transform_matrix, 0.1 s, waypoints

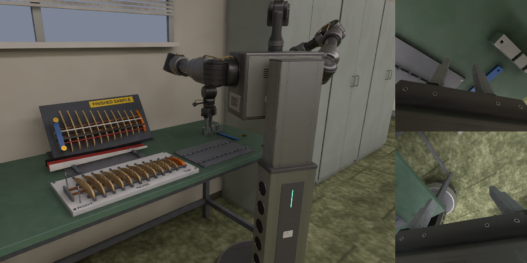R 493 -386 1029, 0 0 -100, 13 -99 0, 110. L 493 151 898, 0 0 -100, 75 -67 -1, 46. Base. Camera -1100 656 1383, 92 -25 -29, -26 -96 0
right matrix: 0.991 0.130 0.000 0.493 0.130 -0.991 -0.002 -0.386 0.000 0.002 -1.000 1.029; gripper: 0.110
left matrix: 0.666 0.746 -0.004 0.493 0.746 -0.666 0.004 0.151 0.001 -0.005 -1.000 0.898; gripper: 0.046
base: 0.000 0.000 0.000

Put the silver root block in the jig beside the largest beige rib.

right matrix: 0.991 0.131 0.004 0.493 0.131 -0.991 0.000 -0.386 0.004 0.000 -1.000 1.029
left matrix: 0.464 0.886 -0.006 0.519 0.886 -0.464 0.003 0.135 0.000 -0.007 -1.000 0.898
base: 0.000 0.000 -0.001
